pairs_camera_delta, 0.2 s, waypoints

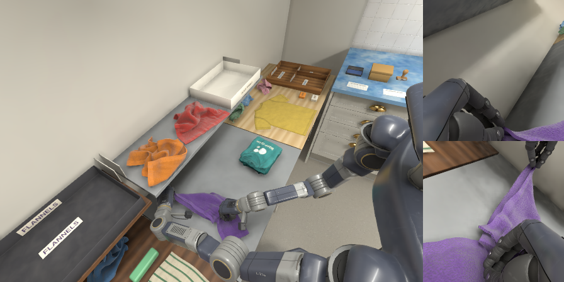R 72 365 977, 2 72 69, -92 -25 29, 0, tips 15 41 122, 21 52 124, 4 53 124, -12 50 122, -28 51 109. L -189 251 1005, 0 17 99, 15 97 -17, 0, tips 14 -41 125, 21 -53 126, 4 -53 125, -13 -47 122, -28 -49 110. Base. Camera 978, -8 -70 -71

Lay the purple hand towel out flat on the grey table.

R: position x=+5 y=+1 z=+0 rotation rx=+0.3 ry=+0.0 rz=+0.6 thumb thumb_x=+0 thumb_y=-1 thumb_z=+1 middle middle_x=+0 middle_y=+0 middle_z=+0 ring ring_x=+0 ring_y=+1 ring_z=+0 little little_x=+0 little_y=+1 little_z=+0 | L: position x=+0 y=+0 z=+0 thumb thumb_x=+2 thumb_y=-9 thumb_z=-3 index index_x=-1 index_y=+6 index_z=-3 middle middle_x=+1 middle_y=+2 middle_z=-1 ring ring_x=+0 ring_y=+0 ring_z=+0 little little_x=+0 little_y=+0 little_z=+0
